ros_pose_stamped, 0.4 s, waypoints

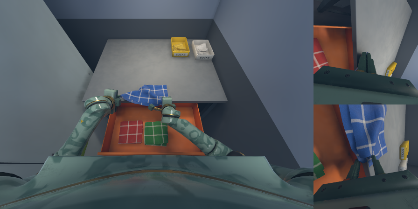R 467 -46 807, 76 7 -65, 65 0 76, 35. L 465 221 861, 70 0 -71, 70 -17 69, 2. Base. Head 0 60. Camera 133 0 1357, 50 0 -87, 0 -100 0
right_pose: {position: {x: 0.4675, y: -0.0458, z: 0.8068}, orientation: {x: 0.630, y: 0.652, z: 0.320, w: 0.274}}
right_gripper: {position: 0.0350}
left_pose: {position: {x: 0.4655, y: 0.2209, z: 0.8611}, orientation: {x: 0.708, y: 0.594, z: 0.291, w: 0.246}}
left_gripper: {position: 0.0020}
base: {forward: 0.0000, left: 0.0000, turn_left: 0.000}
head: {pan: -0.001, tilt: 1.048}

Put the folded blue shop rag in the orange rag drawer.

right_pose: {position: {x: 0.4603, y: -0.0457, z: 0.8062}, orientation: {x: 0.630, y: 0.652, z: 0.320, w: 0.274}}
right_gripper: {position: 0.0170}
left_pose: {position: {x: 0.4654, y: 0.2209, z: 0.8612}, orientation: {x: 0.708, y: 0.595, z: 0.291, w: 0.246}}
left_gripper: {position: 0.0048}
base: {forward: 0.0001, left: 0.0000, turn_left: 0.000}
head: {pan: -0.003, tilt: 1.047}
